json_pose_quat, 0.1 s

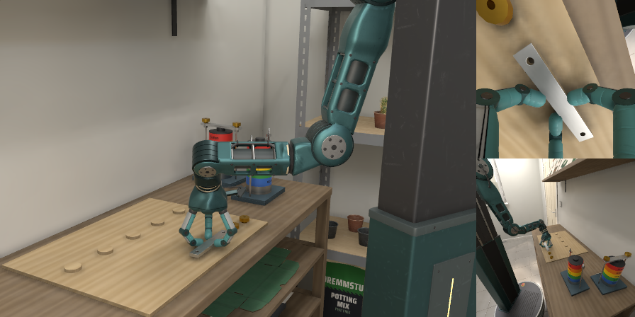R 294 267 12, 0 0 -100, -88 47 0, 30, tips 0 -23 135, 22 13 136, -19 11 136. Base. Camera -692 769 509, 83 -49 -25, -50 -86 2
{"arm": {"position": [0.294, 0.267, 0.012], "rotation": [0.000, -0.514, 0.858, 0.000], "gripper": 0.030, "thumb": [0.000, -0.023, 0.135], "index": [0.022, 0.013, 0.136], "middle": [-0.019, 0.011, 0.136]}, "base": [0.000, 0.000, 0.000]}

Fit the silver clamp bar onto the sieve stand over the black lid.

{"arm": {"position": [0.305, 0.251, 0.035], "rotation": [0.001, -0.513, 0.858, 0.000], "gripper": 0.015, "thumb": [0.000, -0.021, 0.133], "index": [0.014, 0.008, 0.132], "middle": [-0.014, 0.008, 0.132]}}
